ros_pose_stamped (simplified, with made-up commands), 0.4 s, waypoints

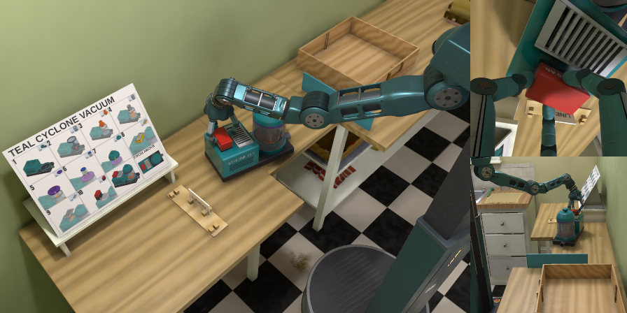R 550 400 1016, -3 1 -100, -100 5 3, 44, tips 0 -29 151, 26 15 152, -28 16 152. Base. Camera -372 908 2096, 56 -35 -75, -53 -85 0
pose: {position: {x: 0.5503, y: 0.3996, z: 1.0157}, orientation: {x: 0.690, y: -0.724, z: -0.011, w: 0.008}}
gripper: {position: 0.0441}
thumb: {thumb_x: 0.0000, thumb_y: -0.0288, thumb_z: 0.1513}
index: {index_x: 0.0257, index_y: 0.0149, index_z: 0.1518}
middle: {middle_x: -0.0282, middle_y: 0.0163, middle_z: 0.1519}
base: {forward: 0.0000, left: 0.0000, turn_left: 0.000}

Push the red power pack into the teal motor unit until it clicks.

pose: {position: {x: 0.5492, y: 0.3992, z: 1.0075}, orientation: {x: 0.689, y: -0.724, z: -0.013, w: 0.009}}
gripper: {position: 0.0292}
thumb: {thumb_x: 0.0010, thumb_y: -0.0018, thumb_z: 0.1379}
index: {index_x: -0.0112, index_y: -0.0081, index_z: 0.1258}
middle: {middle_x: 0.0105, middle_y: -0.0026, middle_z: 0.1271}
